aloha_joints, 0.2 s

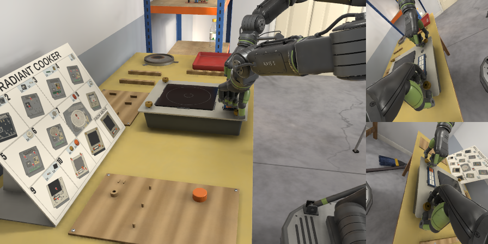R joints 89 45 -108 103 95 -35 -16, 469 -105 64, 1 -1 -100, 37 93 0, 18, tips 17 24 106, 17 70 107, 7 43 74, -10 40 66, -21 39 60. L joints 91 45 -110 101 102 -35 -25, 470 106 66, 1 0 -100, -31 95 -1, 18, tips 17 -24 106, 17 -70 108, 6 -43 74, -10 -40 66, -21 -39 60. Torso joints 352. Base. Camera 462 985 506, 17 -87 -47, -98 -19 0
[1.586, 0.783, -1.926, 1.761, 1.783, -0.610, -0.443, 0.19, 0.017, -0.024, 0.106, 0.017, -0.070, 0.108, 0.006, -0.043, 0.074, -0.010, -0.040, 0.066, -0.021, -0.039, 0.060, 1.558, 0.792, -1.891, 1.791, 1.650, -0.619, -0.285, 0.18, 0.017, 0.024, 0.106, 0.017, 0.070, 0.107, 0.007, 0.043, 0.074, -0.010, 0.040, 0.066, -0.021, 0.039, 0.060, 0.352, 0.000, 0.000, 0.000]

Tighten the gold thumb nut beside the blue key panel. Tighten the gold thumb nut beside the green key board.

[1.586, 0.783, -1.926, 1.760, 1.783, -0.610, -0.443, 0.11, 0.017, -0.029, 0.106, 0.017, -0.065, 0.108, 0.006, -0.044, 0.074, -0.010, -0.040, 0.066, -0.021, -0.039, 0.060, 1.558, 0.792, -1.891, 1.791, 1.651, -0.619, -0.285, 0.12, 0.017, 0.028, 0.106, 0.017, 0.065, 0.107, 0.007, 0.043, 0.074, -0.010, 0.040, 0.066, -0.021, 0.039, 0.060, 0.352, 0.000, 0.000, 0.000]
